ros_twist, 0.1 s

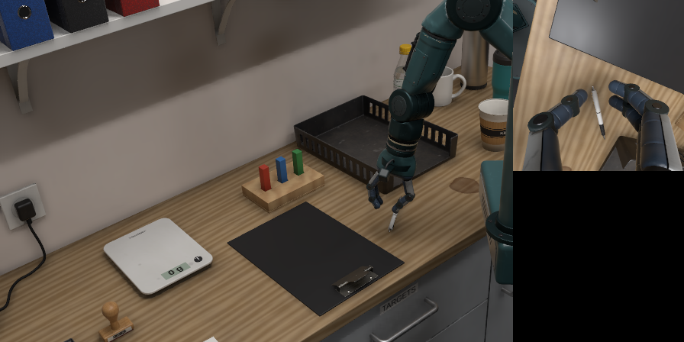R 221 355 952, -8 21 -97, 31 93 18, 22, tips 0 -19 123, 10 17 123, -10 18 123. Camera -970 339 1769, 83 20 -51, 16 -98 -11

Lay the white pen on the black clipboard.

twist: {linear: {x: 0.195, y: -0.040, z: -0.019}, angular: {x: -0.46, y: -0.17, z: 0.28}}
gripper: {position: 0.022}
thumb: {thumb_x: 0.000, thumb_y: 0.000, thumb_z: 0.000}
index: {index_x: 0.000, index_y: 0.000, index_z: 0.000}
middle: {middle_x: 0.000, middle_y: 0.000, middle_z: 0.000}
